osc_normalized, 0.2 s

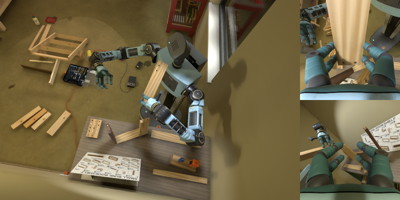R 502 -161 451, 21 98 0, 73 -15 -67, 30, tips 18 -23 131, 19 24 131, -19 23 131, -19 -23 131. L 361 84 483, -15 -69 -71, -63 62 -47, 56, tips 19 34 130, 19 -38 131, -19 -37 131, -19 35 131. Base. Camera 667 383 1441, -30 -28 -91, -79 60 8

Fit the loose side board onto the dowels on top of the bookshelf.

[-0.002, 0.000, 0.004, 0.000, 0.000, 0.000, 0.45, 0.000, 0.000, 0.000, 0.000, 0.000, 0.000, 0.000, 0.000, 0.000, 0.000, 0.000, 0.000, 0.000, 0.001, 0.007, 0.000, 0.000, 0.000, 0.26, 0.000, 0.000, 0.000, 0.000, 0.000, 0.000, 0.000, 0.000, 0.000, 0.000, 0.000, 0.000, 0.000, 0.000, 0.000]
